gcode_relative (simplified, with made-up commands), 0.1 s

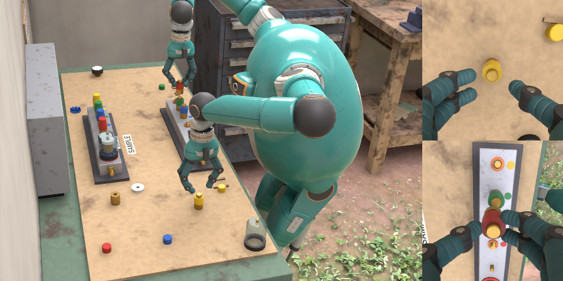R 347 -104 170, 1 -1 -100, -96 -27 -1, 18, tips 0 -19 145, 12 16 146, -12 16 146. L 315 357 87, 0 0 -100, -97 -23 0, 34, tips 0 26 146, 12 -26 147, -12 -25 146. Base. Camera 444 1580 973, -11 -85 -52, -99 10 5

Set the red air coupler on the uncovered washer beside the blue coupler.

T1 G91 G1 X-6.1 Y23.8 Z-2.5 A-0.2 B0.4 C9.3 S3.6
